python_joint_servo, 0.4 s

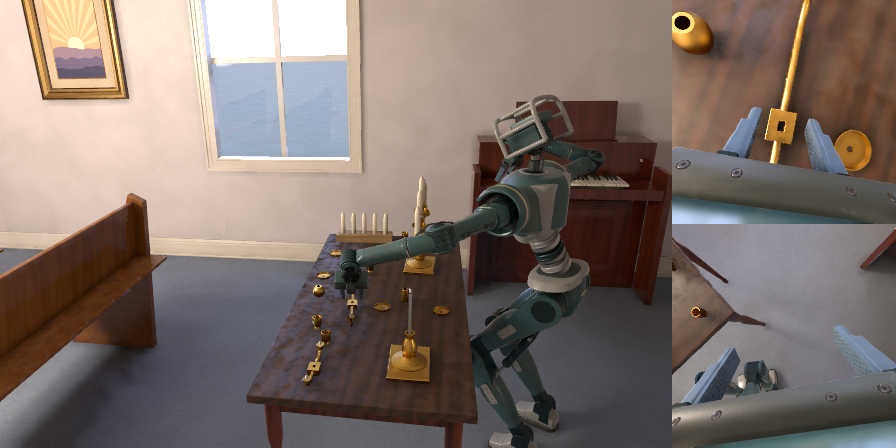R joints 74 109 -43 133 -76 87 29, 308 -397 281, 41 0 -91, 1 -100 0, 110. L joints 80 83 -100 59 -49 69 -89, 417 593 47, 30 -40 -87, -80 -60 0, 51. Torso joints 294. Base. Camera -644 1896 930, 61 -71 -34, -76 -64 -3
right.servo_j([1.288, 1.898, -0.758, 2.327, -1.328, 1.518, 0.505])
right.gripper.move(0.110)
left.servo_j([1.393, 1.451, -1.747, 1.029, -0.851, 1.205, -1.556])
left.gripper.move(0.051)
torso.move(0.294)
base.move(0.000, 0.000, 0.000)

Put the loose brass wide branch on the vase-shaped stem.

left.servo_j([1.313, 1.409, -1.764, 0.968, -0.778, 1.157, -1.618])
